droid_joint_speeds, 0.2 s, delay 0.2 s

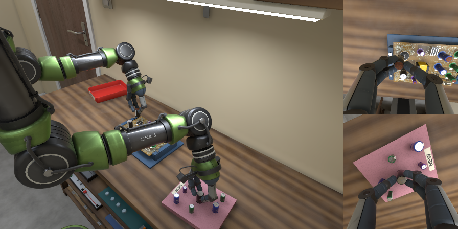R joints 19 0 90 -37 -87 -93, 423 -398 834, 1 5 -100, 24 97 5, 15, tips 0 -17 146, 12 14 147, -12 16 147. L joints -14 17 76 36 -85 100, 552 39 881, 0 5 -100, -5 -100 -5, 11, tips 0 14 144, 12 -15 146, -12 -14 146. Torso joints 737. Base. Camera 38 -633 1415, 61 56 -56, 68 -73 1

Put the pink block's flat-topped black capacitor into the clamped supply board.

[0.00, -0.02, 0.13, 0.00, -0.09, -0.07, 1.00, 0.000, 0.022, -0.012, 0.000, -0.014, -0.007, 0.000, -0.012, -0.008, 0.21, -0.04, 0.05, -0.01, 0.04, 0.09, 1.00, 0.000, 0.000, 0.000, 0.000, -0.005, 0.000, 0.000, -0.005, 0.005, 0.000, 0.000, 0.000, 0.00]
